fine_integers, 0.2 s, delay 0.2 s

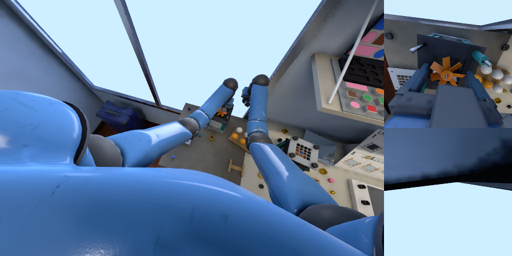R 718 -174 191, 29 0 -96, 1 -100 0, 15. L 607 -35 164, 0 0 -100, -13 -99 0, 91. Base. Camera 91 17 871, 43 12 -89, 28 -96 0
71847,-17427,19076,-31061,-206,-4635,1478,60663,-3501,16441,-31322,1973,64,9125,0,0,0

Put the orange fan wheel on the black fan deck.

71823,-17421,19099,-31057,-205,-4663,0,60584,-3427,17957,-31325,1974,72,9125,3,10,3
